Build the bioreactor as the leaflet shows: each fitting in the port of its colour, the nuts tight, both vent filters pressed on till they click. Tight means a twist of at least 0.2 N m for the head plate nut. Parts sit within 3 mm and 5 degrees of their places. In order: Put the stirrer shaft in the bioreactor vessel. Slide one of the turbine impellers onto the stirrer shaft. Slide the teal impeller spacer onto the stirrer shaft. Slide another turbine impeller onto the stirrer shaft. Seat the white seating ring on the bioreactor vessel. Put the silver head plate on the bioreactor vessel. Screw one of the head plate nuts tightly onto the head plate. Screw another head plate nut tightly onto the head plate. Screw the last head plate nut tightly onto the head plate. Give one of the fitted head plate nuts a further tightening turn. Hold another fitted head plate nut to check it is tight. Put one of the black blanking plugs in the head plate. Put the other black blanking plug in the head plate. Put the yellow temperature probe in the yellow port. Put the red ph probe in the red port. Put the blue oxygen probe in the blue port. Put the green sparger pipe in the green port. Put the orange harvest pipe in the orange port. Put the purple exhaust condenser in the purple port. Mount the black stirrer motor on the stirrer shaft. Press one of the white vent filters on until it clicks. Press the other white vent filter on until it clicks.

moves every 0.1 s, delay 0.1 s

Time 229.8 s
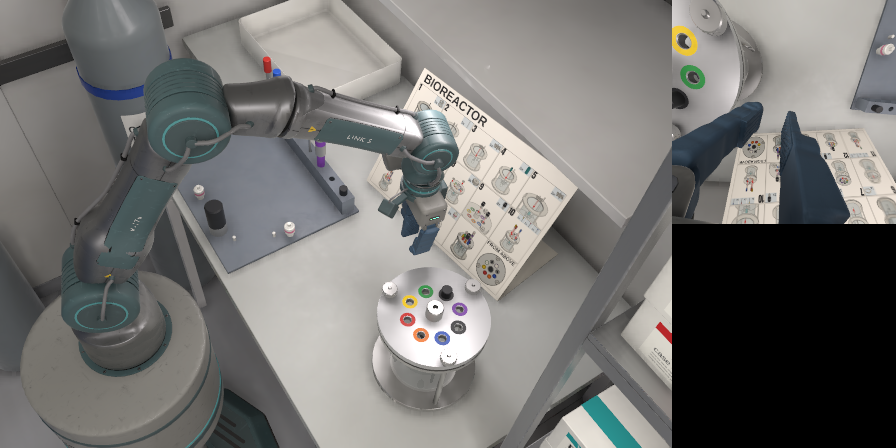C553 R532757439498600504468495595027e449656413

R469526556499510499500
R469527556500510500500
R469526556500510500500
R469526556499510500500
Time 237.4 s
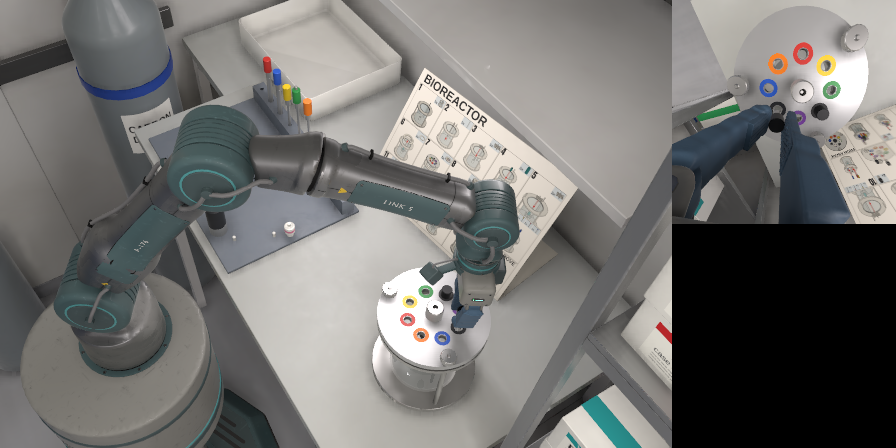C553 R551749391500600501505499600017e459661398

R498509499504500501500
R497511499502500500500
R498511500
R498511500
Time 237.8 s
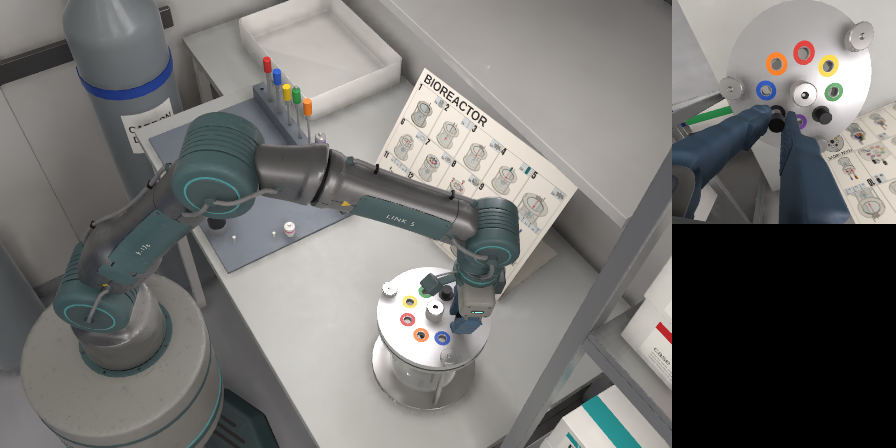C553 R551754391499600507504493600017e460663396

R499510500
R498506500
hold
hold
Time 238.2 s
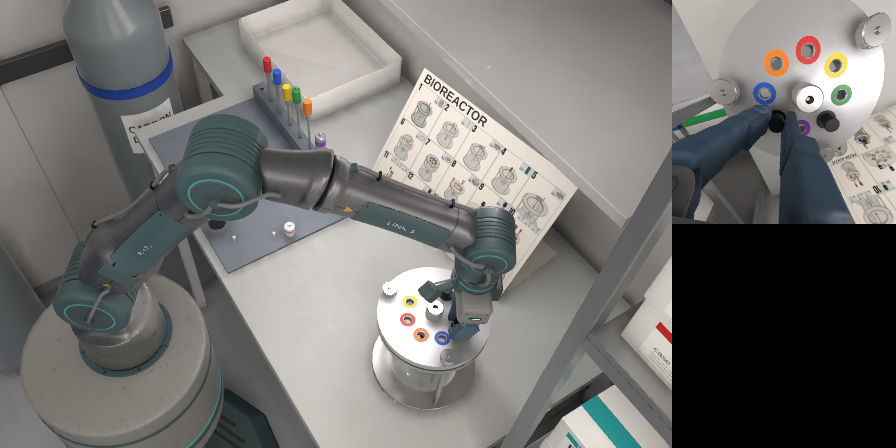C553 R551758391499600507505493600017e461664396

R498498500500500500510
hold
hold
hold
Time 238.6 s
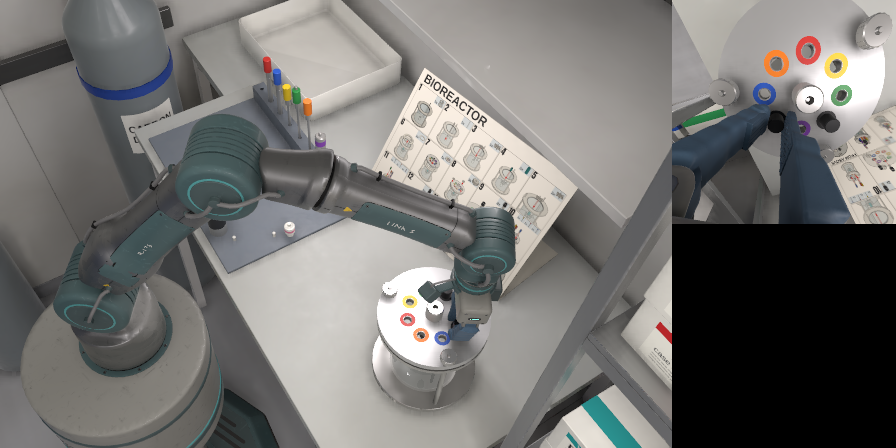C553 R551758391499600507505493600026e461663396

R499497500
R499490500
R498482502
R494478508
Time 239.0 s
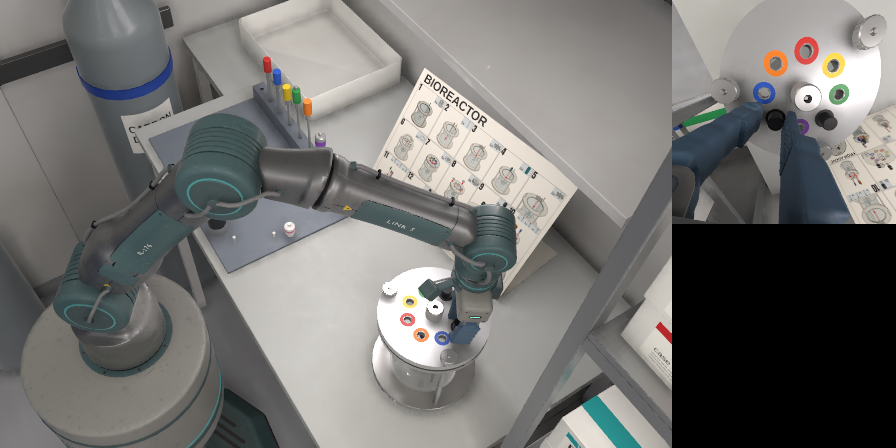C553 R551756391499600507505493600027e461663396

R489479517500499500500
R481483531500495500500
R473486543500490500500
R466488553499484500500
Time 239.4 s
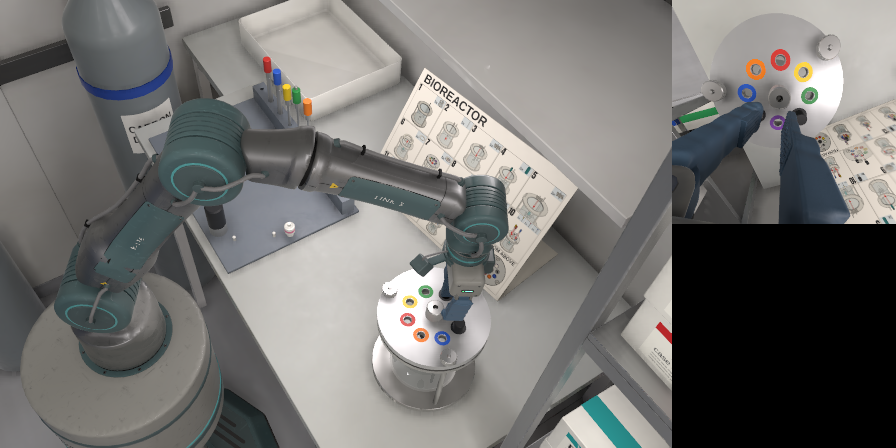C553 R546749400499600507500493600027e456659399

R463488557499480500500
R462489558500478500500
R462489558500478500500
R462489558500478500500
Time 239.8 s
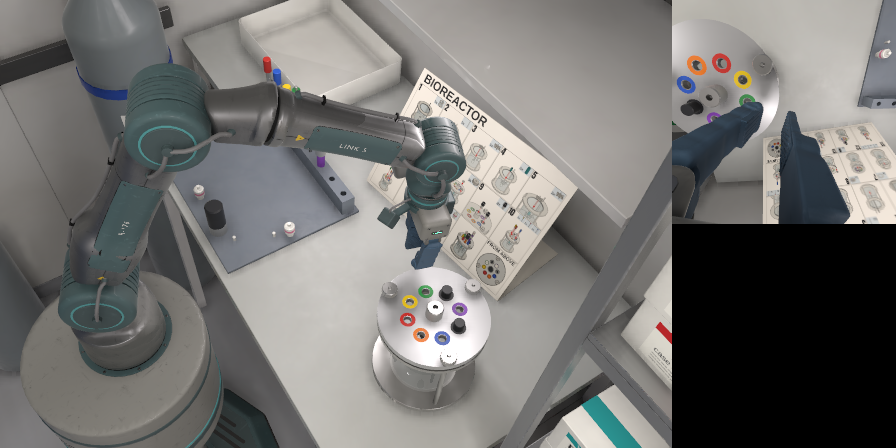C553 R532745424498600505473495596027e444653407

R461488559500477501500
R461489558500477501500
R462489558500478500500
R462489559500478500500
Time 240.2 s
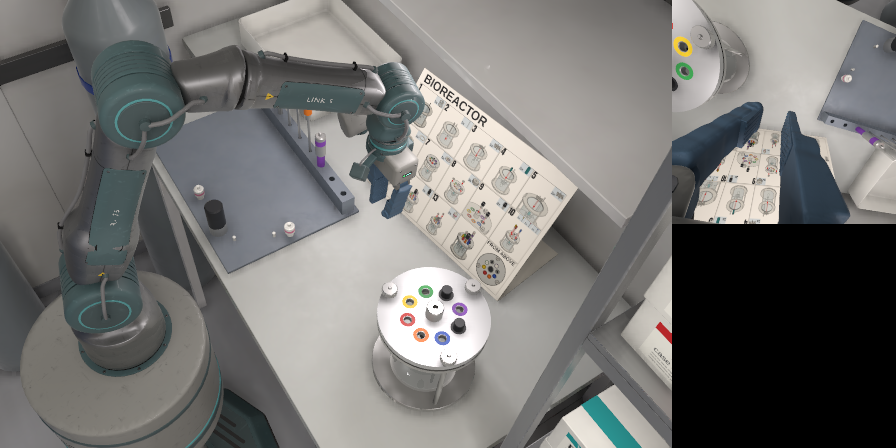C553 R517741447497600502445496583027e434649414

R462489559501478500500
R462489559501477500500
R462489559501477500500
R462490560500478500500
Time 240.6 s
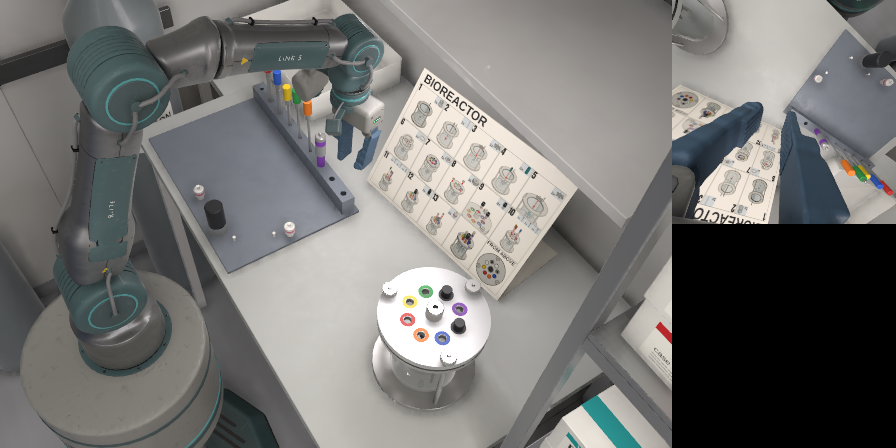C553 R502737471497600501422497562027e428648419

R462492560500478500500
R463494560501478500500
R464496561501477500500
R465499561501478500500
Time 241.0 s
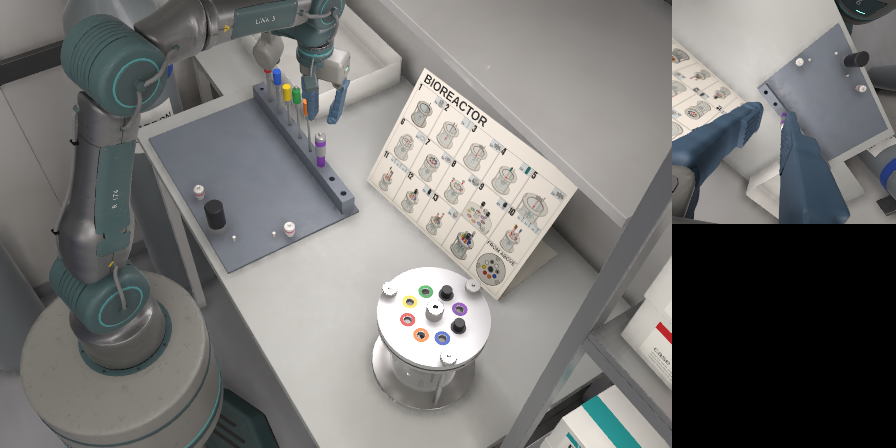C553 R488734495498600500406499535027e425649427

R465502562501478500500
R466506562501478500500
R469512562501477500500
R474521561501477500500
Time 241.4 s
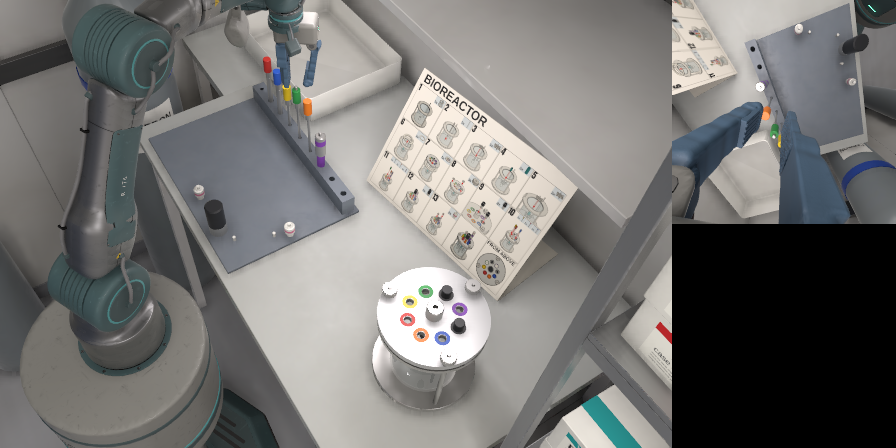C553 R474736520499600499400499505027e424653440

R479530557501478500500
R488539546501483500500
R496544534502488500500
R503538519502493500500
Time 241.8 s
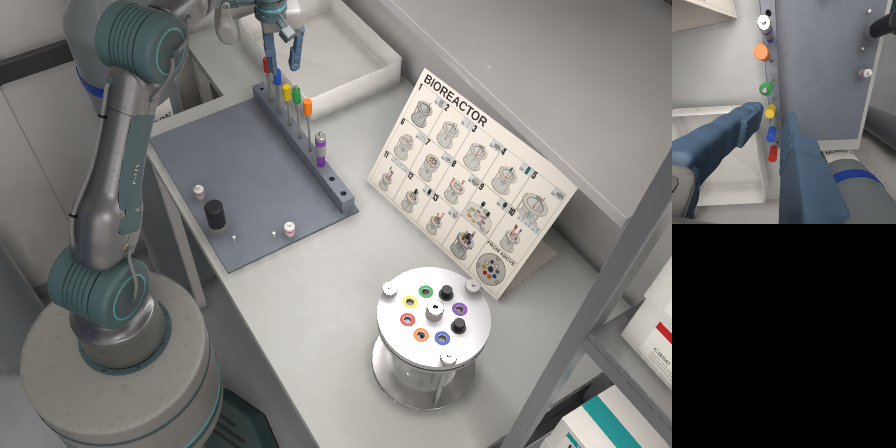C553 R467749542500600498402500478027e426663457

R505526509
R505513502
hold
hold
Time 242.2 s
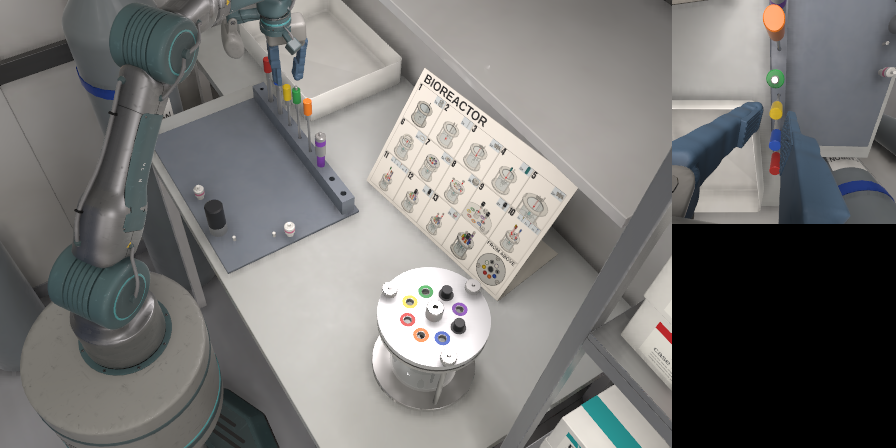C553 R469758546500600499404500474027e428668463

hold
hold
hold
R501499498
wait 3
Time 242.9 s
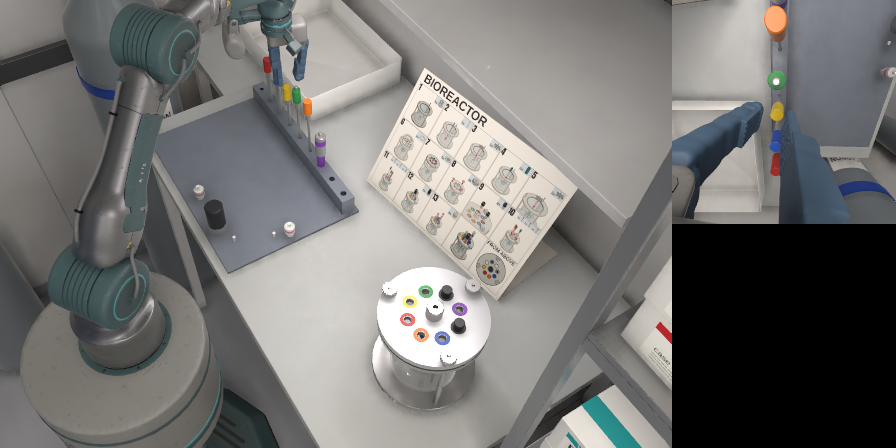C553 R469759545500600500404500474027e428668463

R499504500
R499511500
R498518500
R499521500
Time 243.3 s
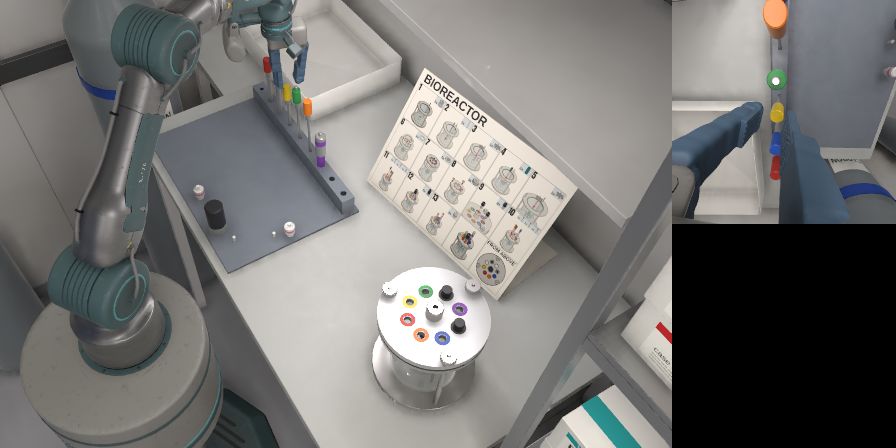C553 R469762546500600500404500474027e429669464

R499518499
R500512499
hold
hold
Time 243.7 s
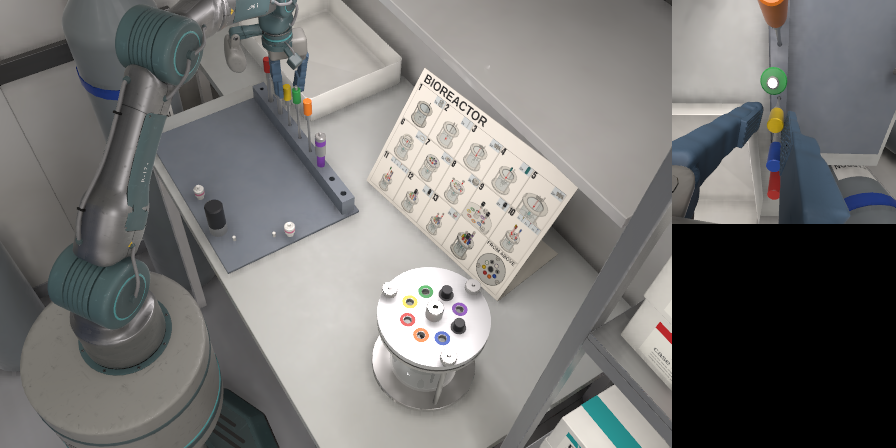C553 R469768546500600500404500474027e429671465

hold
R500499498500500500481
hold
hold
R499499499
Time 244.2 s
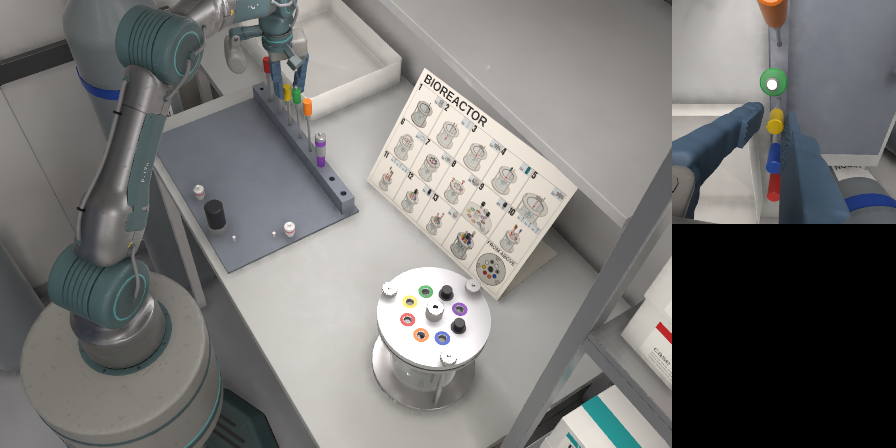C553 R469769546500600500404500474020e429671466

hold
hold
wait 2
R500490499
R500480499
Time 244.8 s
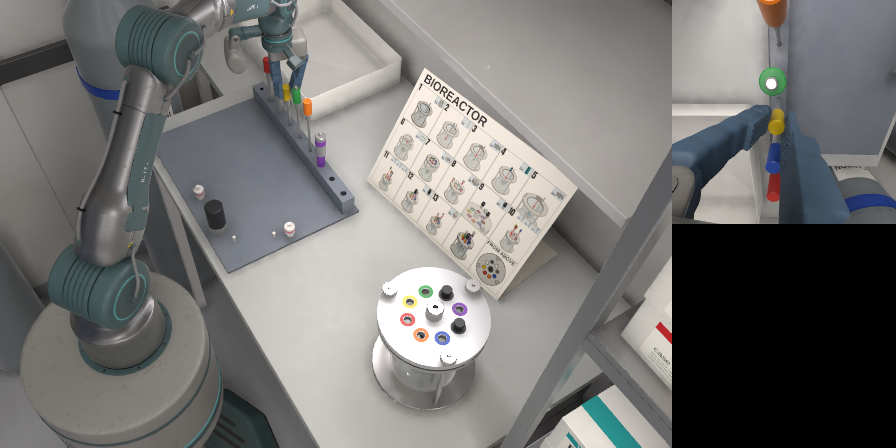C553 R469769546500600500404500474017e429671466

R500471499
R500468498
R500467495500499500500
R499467488
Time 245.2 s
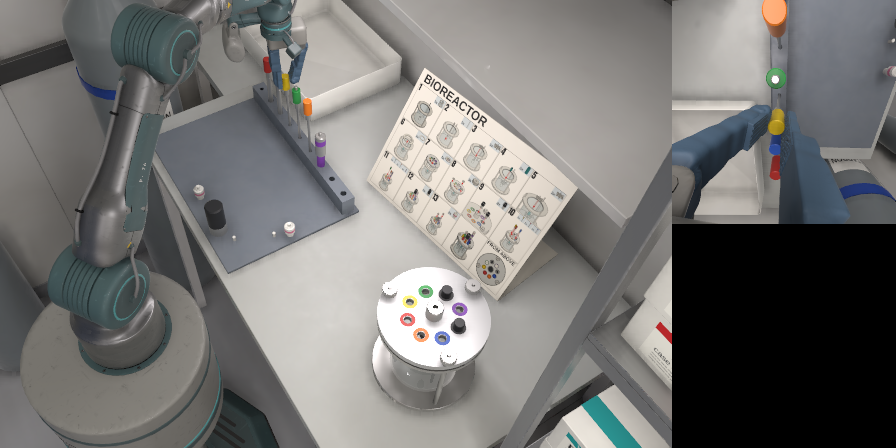C553 R469759546500600500404500474017e428668463

R498468470500497500500
R496471451500495500500
R495475437500492500500
R495481432499490500500
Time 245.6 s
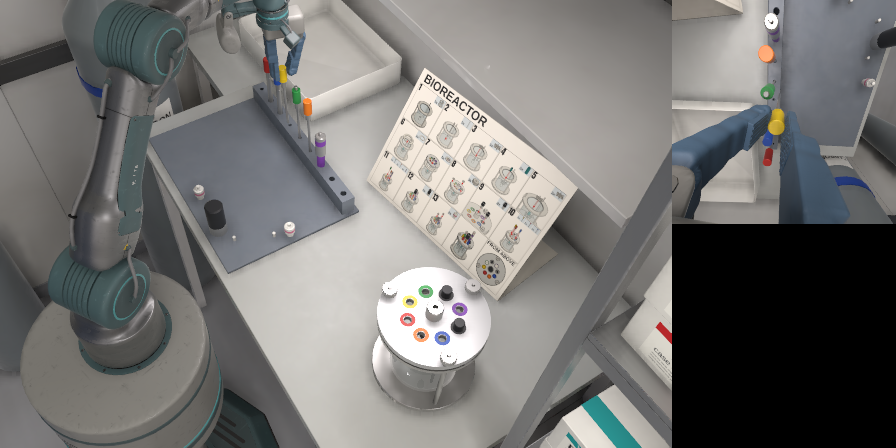C553 R468747536500600501405500470017e425660453

R497485431499489500500
R501487431498489501500
R507486431499489501500
R514485432499489500500
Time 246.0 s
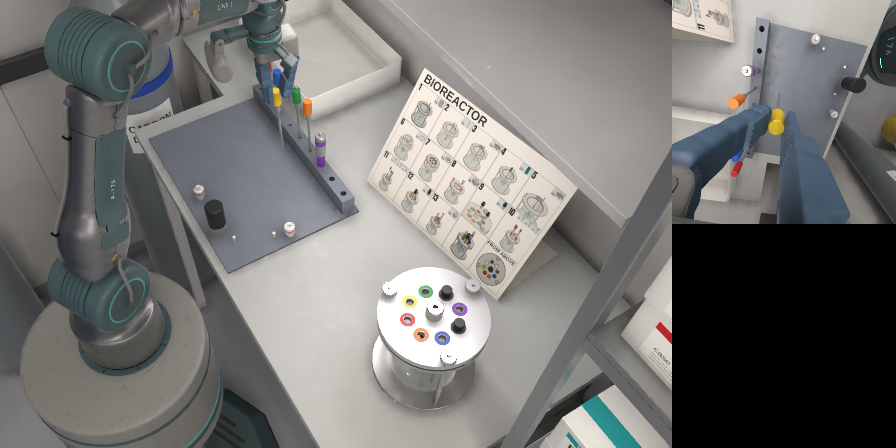C553 R467741509500600501410501456017e417648431

R520483434499489500500
R526482436498489500500
R531482439498489500500
R534482441498489500500
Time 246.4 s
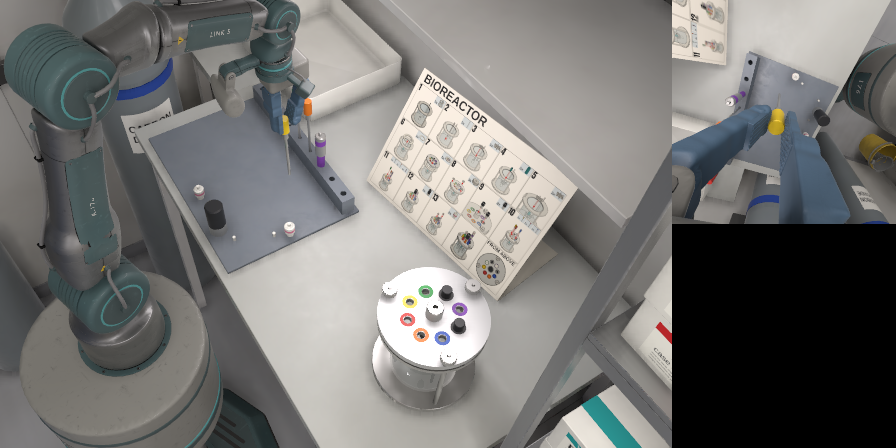C553 R474735482500600501418500443017e411644415

R537481443499489499500
R540480444499489499500
R543480446499489499500
R544480447498490500500
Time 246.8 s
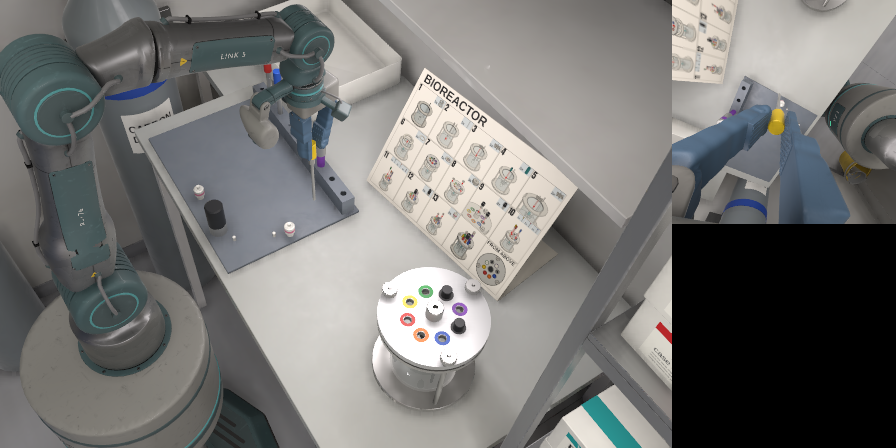C553 R488727459500600501428501431017e410643409

R545481448498490499500
R545481448499489499500
R544483447499489499500
R543485446499489500500
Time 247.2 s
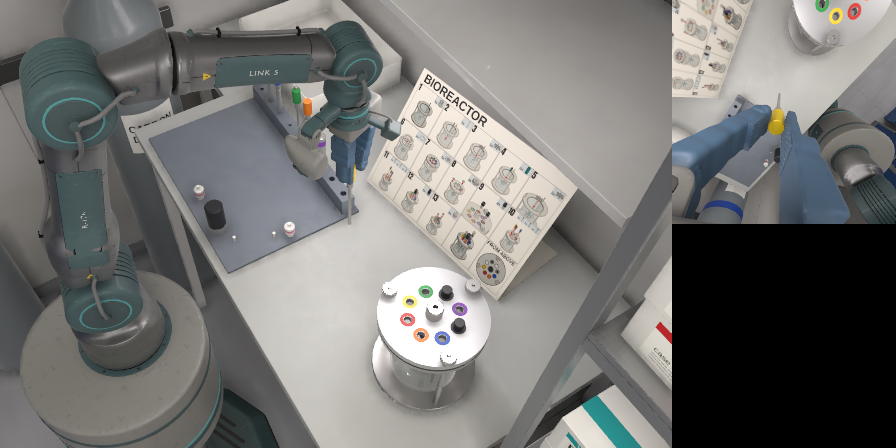C553 R506720438500600501439500421017e417644408

R542488444499489499500
R540491443499489499500
R534497444499491499500
R527503449499494499500
